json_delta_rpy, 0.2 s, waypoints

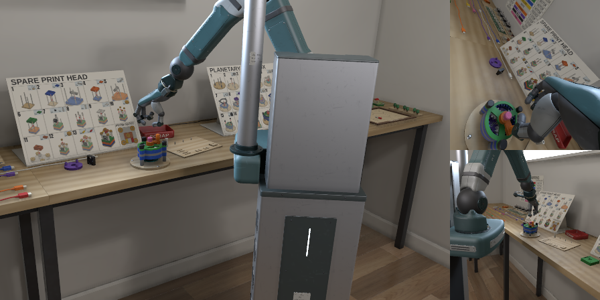R 250 490 126, 0 0 -100, 39 92 0, 15, tips 18 26 106, 17 68 108, 6 44 74. Base. Camera -1191 221 558, 94 1 -33, 2 -100 4

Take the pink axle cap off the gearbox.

{"arm": {"position": {"x": -6.6, "y": -2.8, "z": -10.2}, "rotation": {"roll": 0.0, "pitch": 0.0, "yaw": 0.5}, "thumb": {"thumb_x": 0.1, "thumb_y": -0.1, "thumb_z": 0.0}, "index": {"index_x": 0.1, "index_y": -0.6, "index_z": -0.4}, "middle": {"middle_x": -0.3, "middle_y": 0.1, "middle_z": 0.7}}, "base": {"forward": 0.1, "left": 0.0, "turn_left": 0.0}}
